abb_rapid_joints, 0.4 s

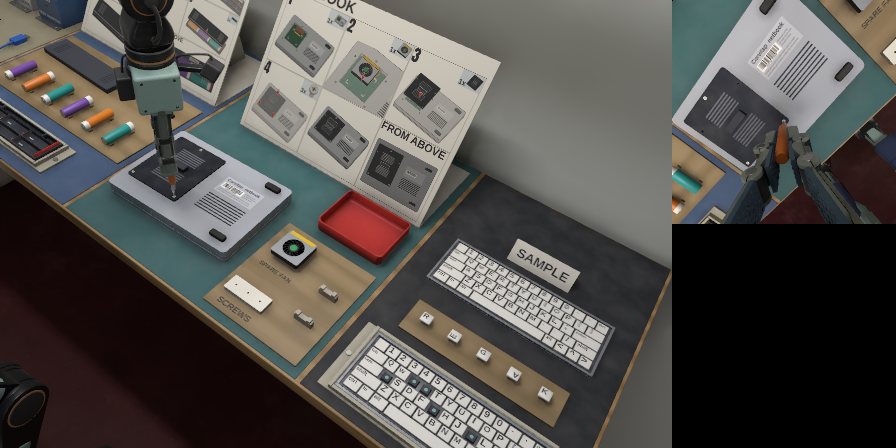R joints -27 31 -34 116 26 41 9, 460 -11 110, 0 0 -100, -54 -84 0, 11. Torso joints 371. Base. Camera 21 -596 739, 59 35 -73, 59 -80 9
MoveAbsJ [-26.5,31.3,-33.7,115.9,26.1,40.6,9.1], vmax, fine, tool0;
g_MoveTo 11.3;
Set_torso [370.6];
Set_base [0.0,0.0,0.0];

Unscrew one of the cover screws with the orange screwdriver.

MoveAbsJ [-14.5,29.0,-19.1,115.7,14.2,38.5,-36.6], vmax, fine, tool0;
g_MoveTo 6.0;
Set_base [-0.2,0.1,0.0];
